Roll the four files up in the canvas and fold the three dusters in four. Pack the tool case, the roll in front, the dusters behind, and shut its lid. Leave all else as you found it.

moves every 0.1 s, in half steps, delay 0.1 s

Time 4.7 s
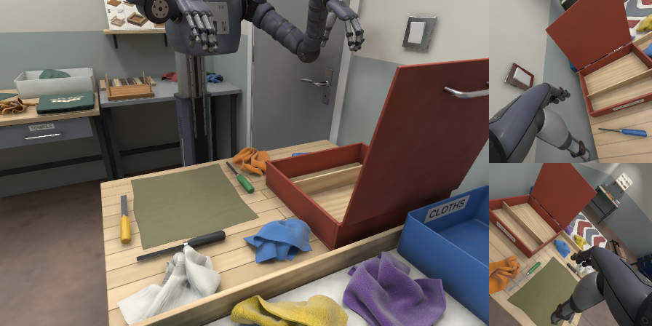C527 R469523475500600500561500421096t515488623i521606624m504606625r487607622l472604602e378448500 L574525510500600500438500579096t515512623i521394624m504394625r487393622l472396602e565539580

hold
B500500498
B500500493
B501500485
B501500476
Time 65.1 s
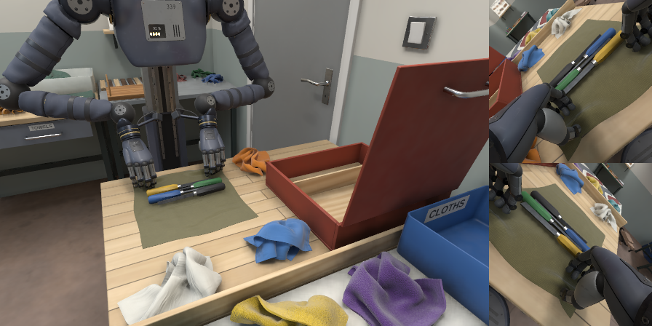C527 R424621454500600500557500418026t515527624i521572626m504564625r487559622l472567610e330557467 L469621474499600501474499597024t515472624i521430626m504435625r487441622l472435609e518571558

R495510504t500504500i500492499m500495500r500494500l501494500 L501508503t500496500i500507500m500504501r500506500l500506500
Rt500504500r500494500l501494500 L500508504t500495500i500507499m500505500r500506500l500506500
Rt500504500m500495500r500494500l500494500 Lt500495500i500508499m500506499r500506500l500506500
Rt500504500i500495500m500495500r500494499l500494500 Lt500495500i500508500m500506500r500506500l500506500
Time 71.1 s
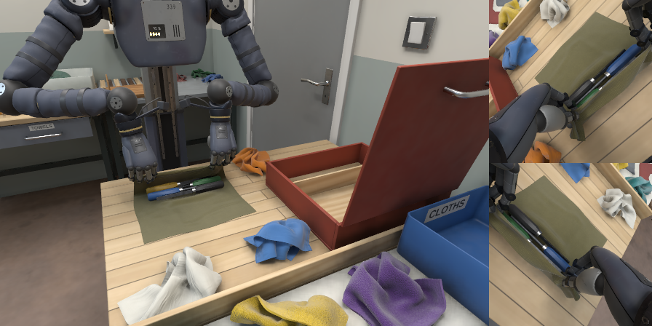C527 R431608438484592535554538425000t517544625i522556627m507551627r487547621l472549609e344554447 L477608459484592535477462590000t521450624i525439627m505461621r487454621l473451609e519571532

L500500500
hold
hold
hold
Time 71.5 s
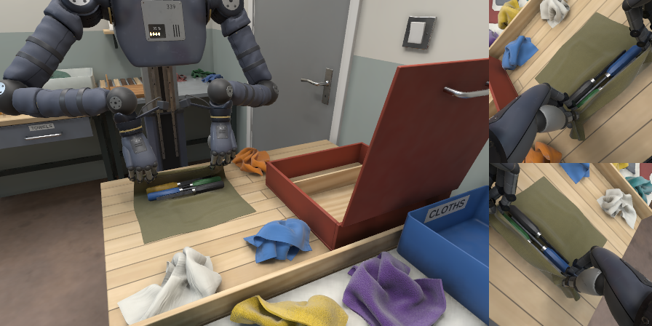C527 R431608438484592535554538425000t517544625i522556627m507551627r487547621l472549609e344554447 L477608459485592535477462590000t521450624i525439627m505461621r487454621l473451609e519571532

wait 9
Li494524490
hold
hold
Lt499467481
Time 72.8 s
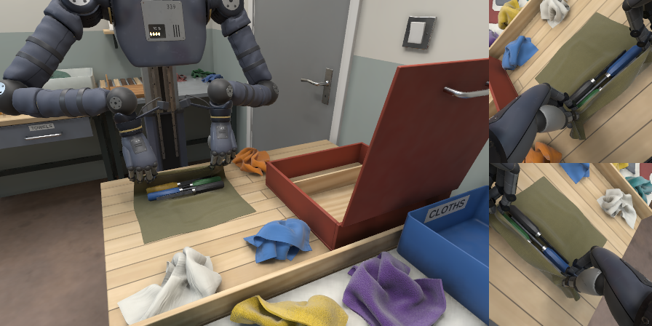C527 R431608438484592535554538425000t517544625i522556627m507551627r487547621l472549609e344554447 L477608459485592535477462590000t521450624i526439627m505461621r487454621l473451609e519571532

hold
hold
hold
hold
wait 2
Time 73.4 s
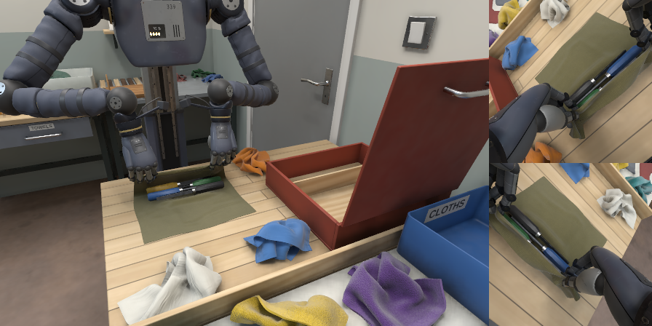C527 R431608438484592535554538425000t517544625i522556627m507551627r487547621l472549609e344554447 L477608459485592535477462590000t521450624i527439627m505461621r487454621l473451609e519571532

hold
hold
hold
hold
hold
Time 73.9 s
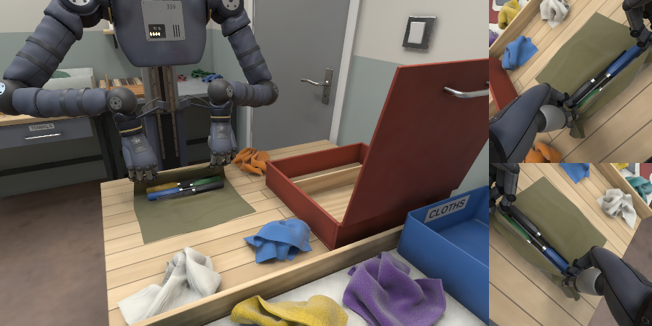C527 R431608438484592535554538425000t517544625i522556627m507551627r487547621l472549609e344554447 L477608459485592535477462590000t521450624i527439627m505461621r487454621l473451609e519571532

hold
hold
hold
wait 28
R503500495502500501500 L502500496502500501500
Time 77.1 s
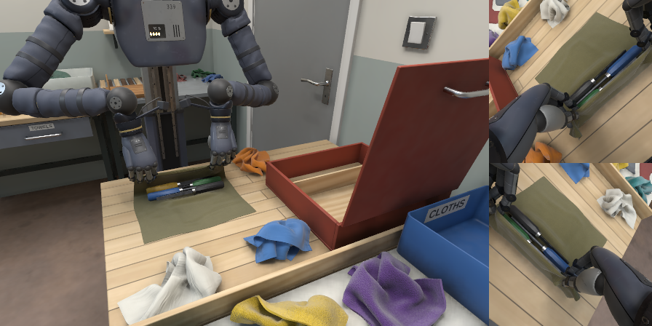C527 R431608438484592535554538425000t517544625i522556627m507551627r487547621l472549609e344554447 L477608459484592535477462590000t521450624i527439627m505461621r487454621l473451609e519571532

R506502489504500502500 L505500491504500502500
R508502481505500503500 L509502482505500503500
R509500478505500503500 L509502478505500503500
R512502477505500503500 L510502476507500504500
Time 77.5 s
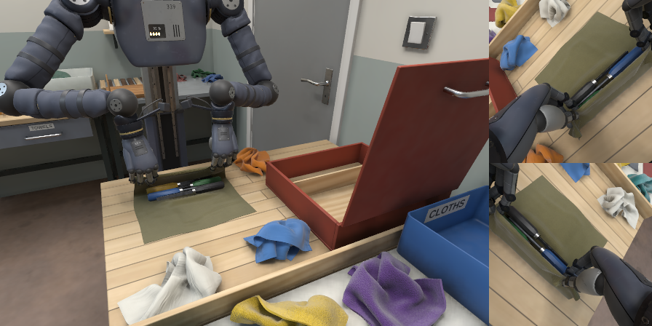C527 R432608435482591538554541426000t517544625i522556627m507551627r487547621l472549609e347554446 L478608456483591538478459588000t521450624i527439627m505461621r487454621l473451609e519570529

R512502477507500504500e521496482 L512502477507500504500
R510502476507500504500 L511502479507500504500e504492475
R511504479507500504500 L509504478507498504500
R511506479507502504500 L509506478507498504500
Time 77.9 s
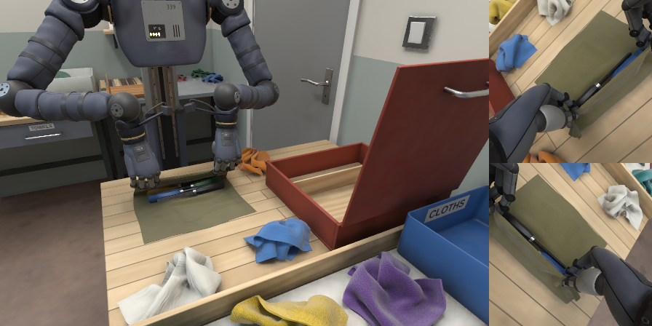C527 R435609430480588543552547429000t517544625i522556627m507551627r487547621l472549609e352554442 L480609451480588543479453586000t521450624i527439627m505461621r487454621l473451609e519569523

R510508476507500504500 L511508479507500504500
R509510478507500504500 L511510479507502504500
R508510480507500504500 L509510478507500504500
R510512481506500501500 L508512480506500501500
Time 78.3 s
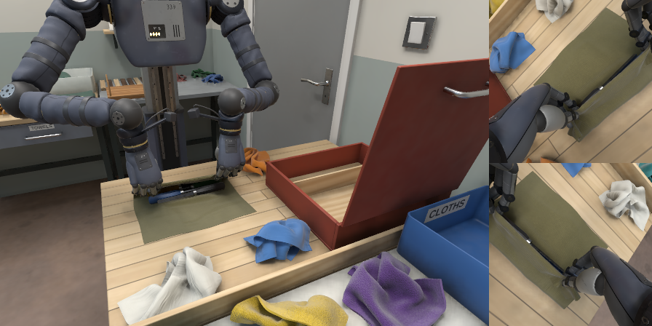C527 R437611425477585548551553432000t517544625i522556627m507551627r487547621l472549609e357554440 L483611446477584549480447583000t521450624i527439627m505460621r487454621l473451609e518568518

R509514482506500501500 L509514482506500501500
R508516481505500503500 L509516482504500502500
R508516484 L508516484504500502500
R507514488502500501500 L507514488
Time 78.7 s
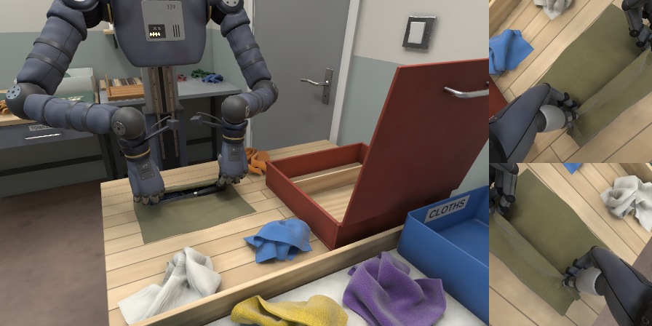C527 R439614422476583551550555433000t517544625i522556627m507551627r487547621l472549609e361554439 L484614443477583551481444581000t521450624i527439627m505460621r487454621l473451609e517567514

R504510493502500501500 L503510490502500501500
R500506496 L500506496
hold
hold
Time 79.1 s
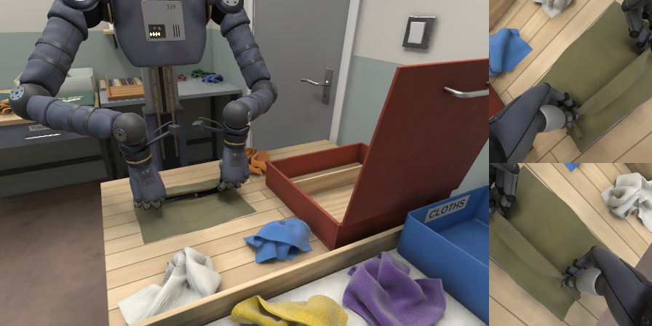C527 R439615421476582552550556434000t517544625i522556627m507551627r487547621l472549609e363555439 L485615442476582552481444580000t521450624i527439627m505460621r487454621l473451609e516566513

hold
hold
R502498496504500502500t502535482i497479491m498489494r500503501l500502501 L502500496504500502500t498473485i493521491m499500500r500497501l499498500
R503496495505500503500t500512493i498496497m497502497r500509501l498510502 L503498495505500503500t496495496i494509496m499487503r500492501l498489501
R504494493502500501500t498487499i499512499m497516499r500523501l499521501 L504494493502500501500t496516500i496494498m499470504r499474502l499477501
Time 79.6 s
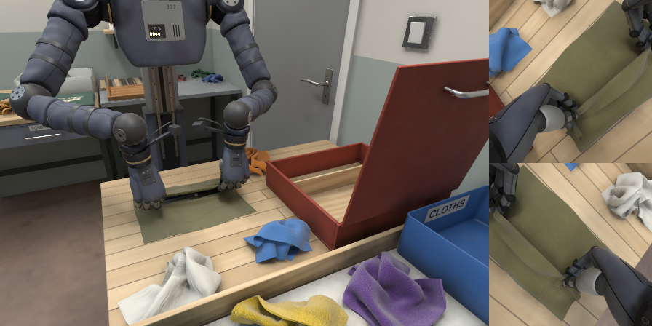C527 R439615420475581553549558435000t517545625i523556627m506552626r487550622l472552610e364554438 L485615441475581554482442579000t518449623i524438627m505459621r487451622l472448610e516566512

R503492495498500499500t498479500i499518499m498518500r499524500l500523500 L505492496496500498500t497530501i498488498m499466504r499476500l501476500
R501490498495500497500t498471500i499518499m499516500r500518500 L503490499495500497500t496534502i497487499m500468504r500482499
R500490500495500497500t499481500i499511499m500512500r500509499l501510499 L500490500495500497500t497524501i498490500m500486501r501492499
R501492498495500497500t500492499i500503499m500506499l501504499 L501492498495500497500t499509500i499497500m500497500l500497499
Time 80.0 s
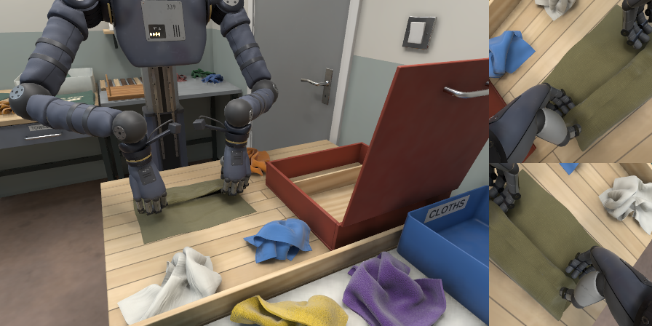C527 R440613419476583551550556434038t515520624i521575625m504571625r487573622l472575610e363554438 L485613441476583551481444581040t515480624i521425625m504424625r487427622l473425610e517566512

R502492496495500497500t500499500 L499492497495500497500t500501500
Rm500501500 L501496498
L500498500
hold
hold
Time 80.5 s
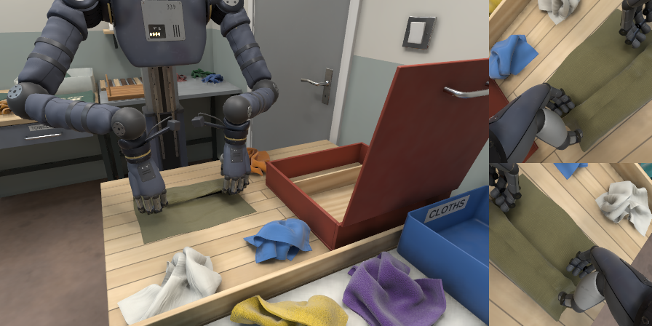C527 R440612419477584549551553432041t515519624i521575625m504574625r487575621l472577609e362554438 L486612440477584549480447582041t515481624i521425625m504425625r488425622l472423609e517566513

R501492503499504497500t500495500i500504501m500505500r500505500l500505500 L497492501497496501500t500505500i500495500m500496500r500495500l500495500
R501482507497506494500t500487500i500513501m500513500r500513500l500513500 L496482503493492501500t500513500i500487500m500487500r500487500l500487500
R501474512491510491500t500479500i500520500m500519500r501520500l501517498 L491474509488490501500t500521500i500480500m500480500r500480500l501483498
R500470518489514487500t500479500i500518500m500520500r501517500l501515496 L486470513484488501500t500520500m500480500r500483500l501485496
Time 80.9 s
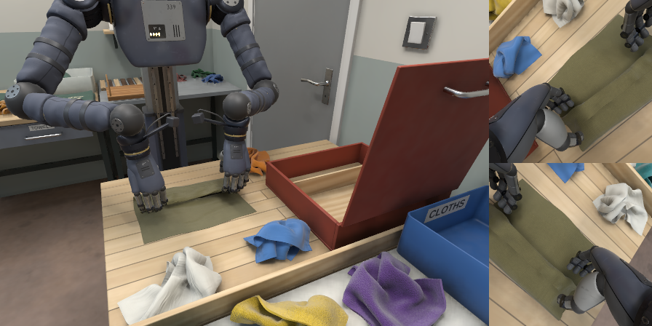C527 R440608420484587546549548427071t515504625i521590626m504589625r487590622l473591608e359554439 L484608441474587542476452584071t515496625i521410625m504410625r487410622l472408608e518567515

R497476528487514486500t500486500i500513500r500512500 L483476520479486500500i500489500r500487499l500490496
R496482534485512485500r500507500l499506498 L479484527478488500500t500506500i500494500
R494488537485510485500l500502500 L475490530480490499500
R493492539487510486500 L474492532480490499500
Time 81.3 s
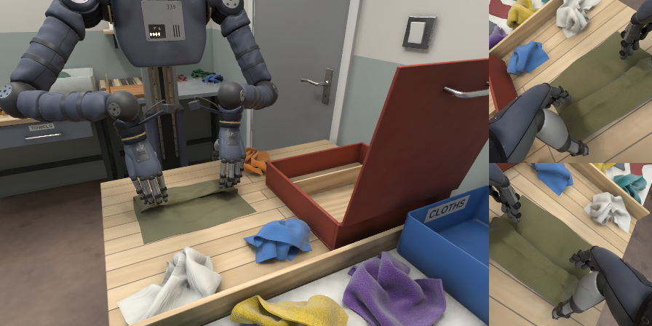C527 R440605427498593538547534419091t515494625i521600626m504599625r488600622l472599605e351555444 L479605446472593526468466588089t515506624i521401625m504401625r487401621l472401605e518570526

R492496541487510486500l500501500 L474494532480490499500
R493496539485510485500 L474496532480490499500
R492494541485510485500 L474494532480490499500
R493494539487508486500e468502531 L475494530480492499500
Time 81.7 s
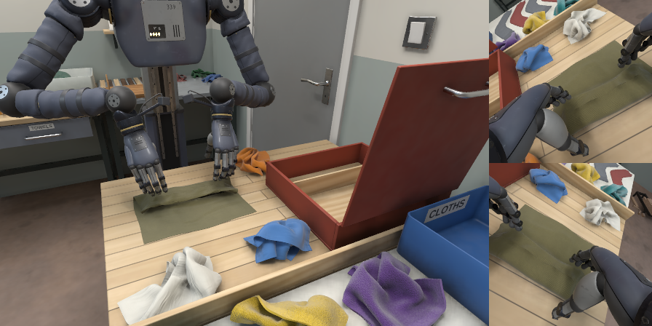C527 R439604435511596527544520412090t515494625i521600626m504599625r488600622l472599605e343557452 L474604452472596509461480590089t515505625i521401625m504401625r487401621l472401605e516573537

R495496531489506490500 L481496524485494499500
R497498523493506492500 L486498518489494499500
L493500510
hold
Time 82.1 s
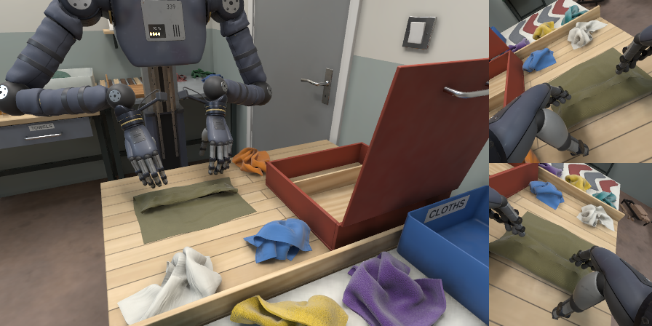C527 R438603439516596522541514410090t515494625i521600626m504599625r488600622l472600605e339557456 L471603455473596502458486590089t515505625i521401625m504401625r487401621l472401605e514574544

hold
R500500500
hold
hold
R500504500 L500504500e506498497
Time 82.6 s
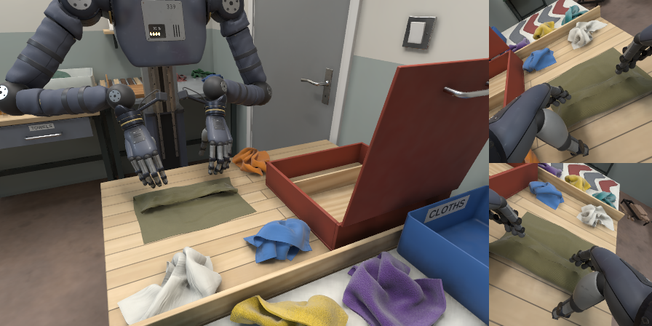C527 R438603439516596523541514410090t515494625i521600626m504599625r488600622l472600605e339557456 L471603455473596502458486590089t515505625i521401625m504401625r487401621l472401605e514574544

R500510500 L500510500
R500518500 L500516500
R500522500 L500522500
R500522500 L500524500
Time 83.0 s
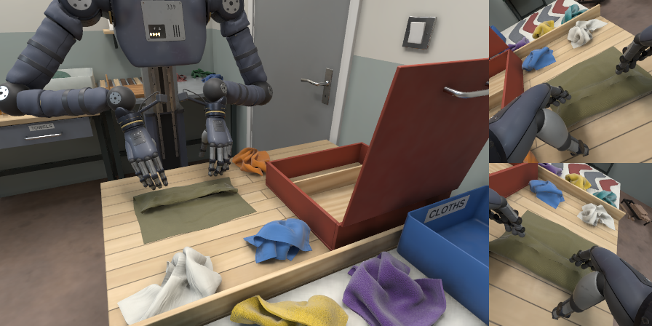C527 R438606439516596523541514410090t515494625i521600626m504599625r488600622l472600605e339558457 L471606455473596502458486589089t515505625i521401625m504401625r487401621l472401605e514574544

R500522500 L500522500
R500518500 L500518500
R502512501 L500512500
R500506500 L500506500
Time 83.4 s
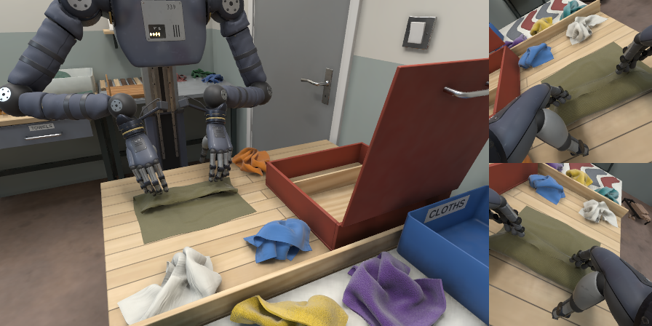C527 R438610439516596523542514410090t515494625i521600626m504599625r488600622l472600605e339559458 L471610455473596502458486590089t515505625i521401625m504401625r487401621l472401605e514574545

hold
hold
R501500498 L500500500
hold
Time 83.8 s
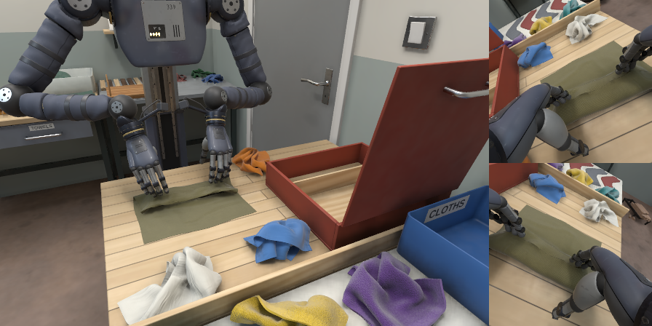C527 R438611439516596523541514410090t515494625i521600626m504599625r488600622l472600605e339559458 L471611455473596502458486590089t515505625i521401625m504401625r487401621l472401605e514574546

R500502500
R500504500
R500504500 L500500500
R500504500
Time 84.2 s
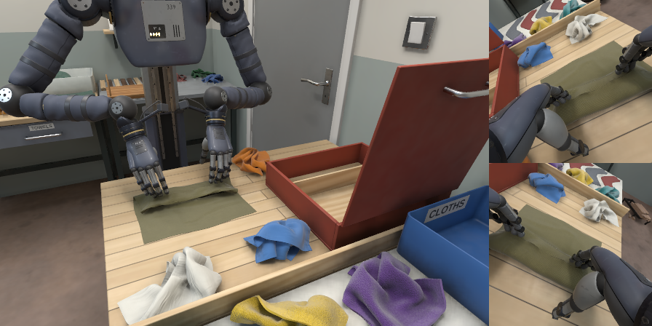C527 R438612439516596523541514410090t515494625i521600626m504599625r488600622l472600605e339559458 L471611454473596502458486590089t515505625i521401625m504401625r487401621l472401605e514574546

R499504502
R499504502 L500502500
R500504500
L500500500
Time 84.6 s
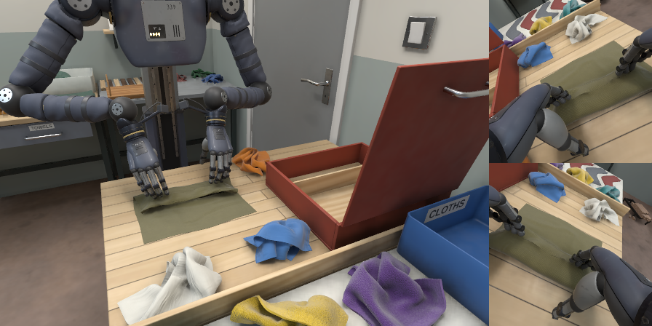C527 R438613439516596523541514410090t515494625i521600626m504599625r488600622l472600605e339559459 L471611454473596502458486590089t515505625i521401625m504401625r487401621l472401605e514574546

R502502501
hold
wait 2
R499500497 L501500498
R501502494498500499500 L503500495498500499500
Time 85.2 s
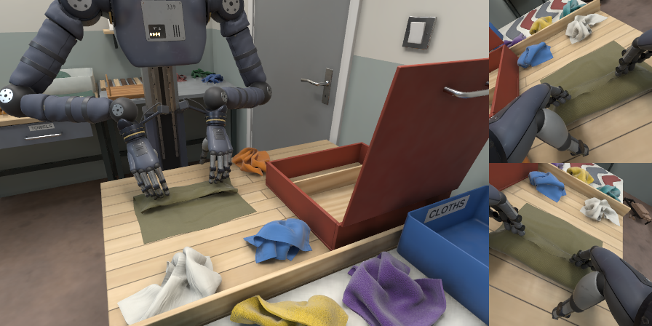C527 R438613439516596523541514410090t515494625i521600626m504599625r488600622l472600605e339559459 L471611454473596502458486590089t515505625i521401625m504401625r487401621l472401605e514574545

R504502493 L504500493
R504502493498500499500 L502500492
R505502491 L503500490498500499500
R505500491498500499500 L505500491
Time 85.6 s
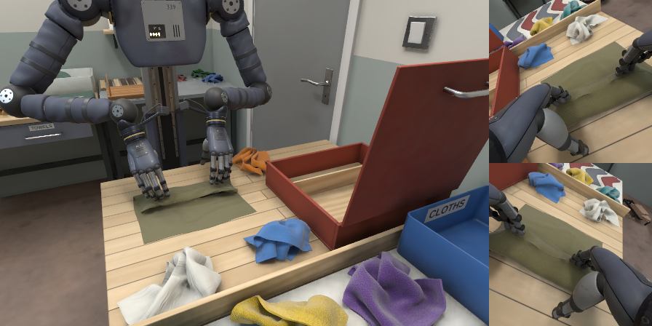C527 R439613437517596521542513410090t515494625i521600626m504599625r488600622l472600605e340560459 L472611453473596501458487590089t515505625i521401625m504401625r487401621l472401605e514574544

R505500491 L504502493498500499500
R504502493498500499500 L504502493
R504504493498500499500 L504502493498500499500
R504506493498500499500 L505502491
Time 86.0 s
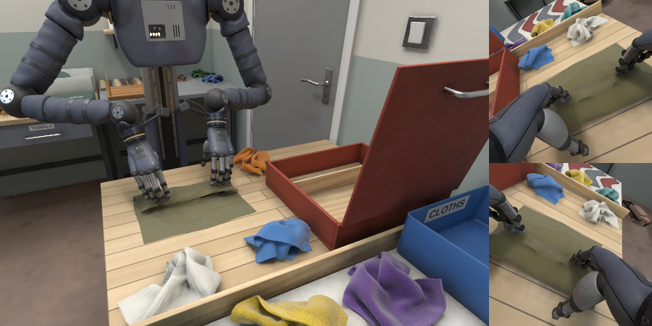C527 R440614435517596520542512410090t515494625i521600626m504599625r488600622l472600605e341560458 L473612451474597500458489590089t515505625i521401625m504401625r487401621l472401605e514574544

R505504491 L504502493498500499500
R504504493498500499500 L504500493
R504504493 L504502493498500499500
R504504493498500499500 L503502490
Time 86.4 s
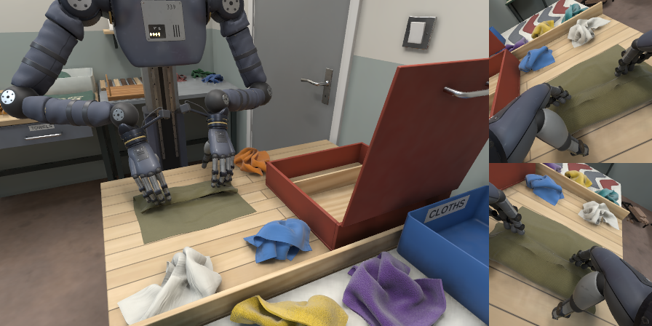C527 R441615434518596519542510410090t515494625i521600626m504599625r488600622l472600605e341560458 L474612449474597499458490590089t515505625i521401625m504401625r487401621l472401605e514574543

R503504490 L503502490498500499500
R503504490498500499500 L505502491
R503504495 L505502496498500499500
R501502498
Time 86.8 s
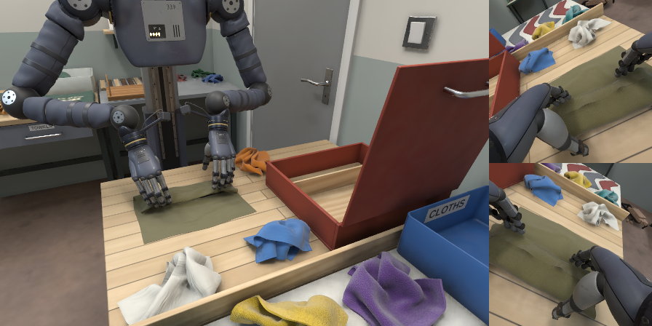C527 R442616432518597518542509410090t515494625i521600626m504599625r488600622l472600605e342561458 L475612447475597498457491590089t515505625i521401625m504401625r487401621l472401605e514574542

R500500500 L500500500
hold
hold
R499494502 L499498502
R497488505 L497494505502500501500
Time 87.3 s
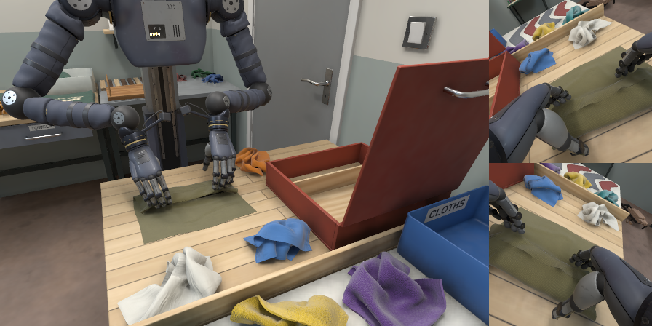C527 R442616432518597518542509410090t515494625i521600626m504599625r488600622l472600605e342561458 L475613447475597498457491590089t515505625i521401625m504401625r487401621l472401605e514574542

R494480511501500503500 L496492512504500502500
R493476514503500504500 L494490515503500504500
R493480517504500502500 L492492519503500504500
R492488520504500500500 L490496519504500502500
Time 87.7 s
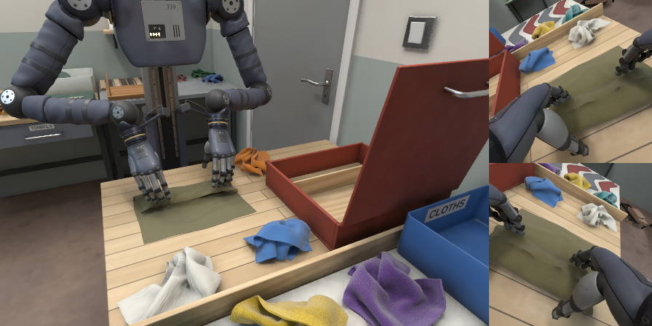C527 R440611435517597520542511410090t515494625i521600626m504599625r488600622l472600605e341560458 L473611450473596500458488590089t515505625i521401625m504401625r487401621l472401605e514574544

R491500522504500502500 L490502519504500502500
R490510519504500502500 L491506518
R495514513 L493508512502500501500
R499514506 L497508505
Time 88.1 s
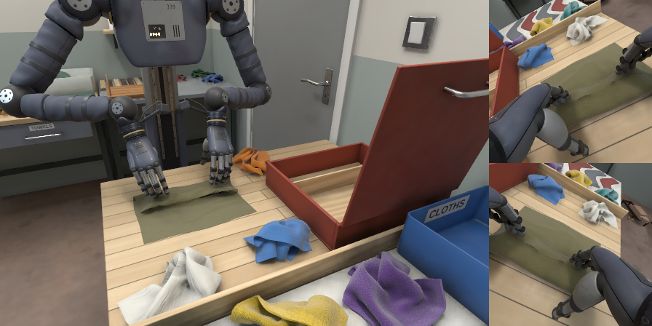C527 R438612439516596522542513410090t515494625i521600626m504599625r488600622l472600605e339560459 L471611454472596501458486590089t515505625i521401625m504401625r487401621l472401605e513574546

R499510502 L500506500
hold
hold
R500500500
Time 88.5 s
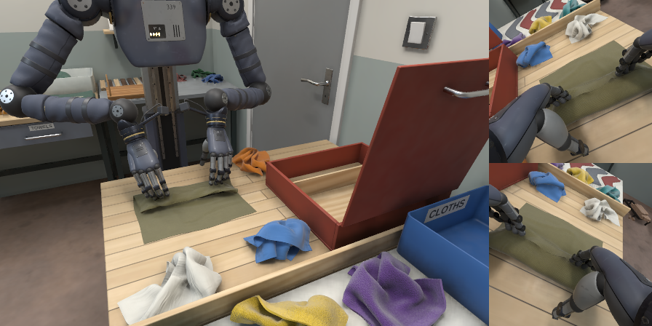C527 R438613439516596522542513410091t515494625i521600626m504599625r488600622l472600605e339560460 L471612454472596502458486590089t515505625i521401625m504401625r487401621l472401605e513574546

hold
R500504500 L500502500
R500506500 L500504500
R500506500 L500504500
R500506500 L500504500
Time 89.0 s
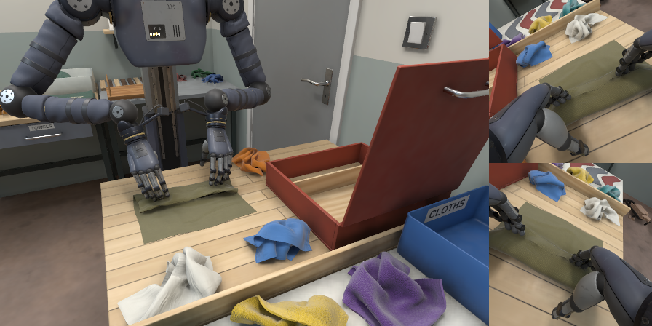C527 R438614439516596522542513410091t515494625i521600626m504600625r488600622l472600605e339560460 L471613454472596502458486590089t515505625i521401625m504401625r487401621l472401605e513574546

R501508503
R501506503r500499500 L500502500
L500504500
R500504500
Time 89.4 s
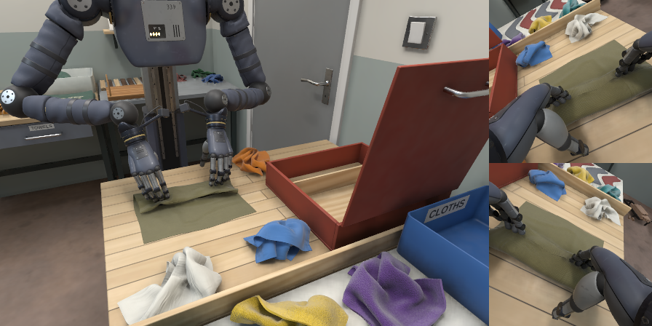C527 R438615439516596521542513410091t515494625i521600626m504600625r488600621l472600605e339560460 L471613454472596501458487590089t515505625i521401625m504401625r488401621l472401605e513574546

L499504502
R500504500 Lr500499501
R499506502m499498501r499499500 Lm500499501
L500504500
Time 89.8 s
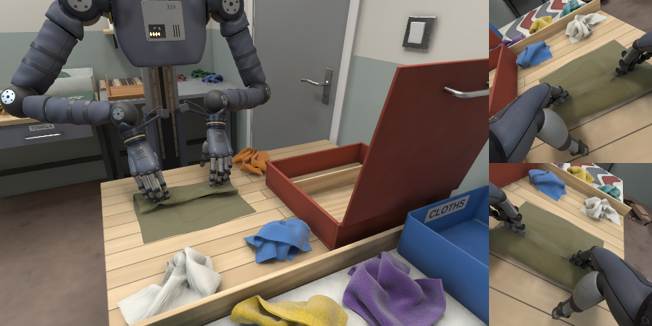C527 R438616439516596521542513410091t515494625i521600626m504600625r488600621l472600605e339560460 L471613454473596501458487590090t515506625i521401625m504401625r488400622l472401605e513574546

hold
Rm500498500
L500506500
Lr499499499
Lm500499500
hold
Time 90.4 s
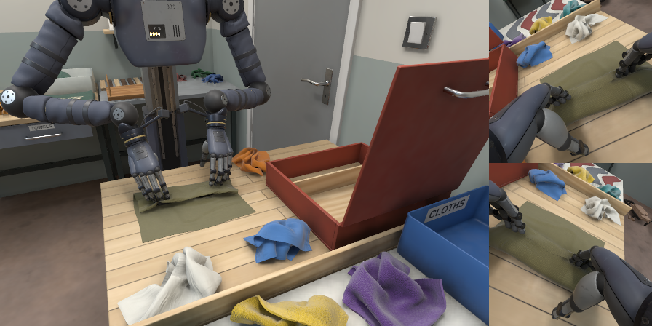C527 R438616439516596521542513410090t515494625i521600626m504599625r487600622l472600605e339561461 L471613454473596501458487590090t515506625i521401625m504401625r487400621l472401605e513574546

Rr500500501
Rr501500501
R501502498 L501504498m499499500
R502504496 L502506496502502501500r500501500
R504504493 L504506493
R505504491r500500499 L505504491
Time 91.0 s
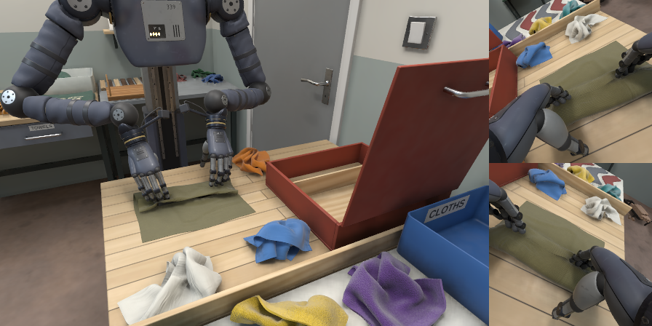C527 R439616438516596522542513410090t515494625i521599626m504599625r488600622l472600605e340561460 L472613453473596501458487590089t515506625i521401625m504402625r487400621l472401605e513574546

R506502489 L506506489m500497500
R506502489 L506506489
R505504491498498499500i499500499m500501500 L505508491r500499501
R505504491 L505510491500500500500
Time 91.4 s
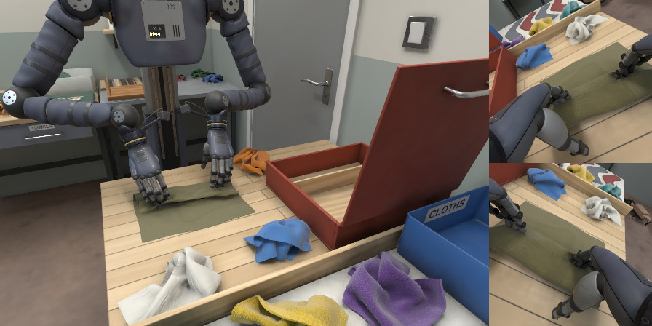C527 R440617436516596521542513410090t515494625i521599626m504598625r488600621l472600605e341561460 L473613451473596500458488590090t515506625i521401625m504400625r487400621l472401605e514574544

R502502492498500499500 L504512493m499499501
R502502492m500501500 L504510493
R504504493 L504508493m499502501r500501500
R504502493498500499500 L504510493500500500500r500501500
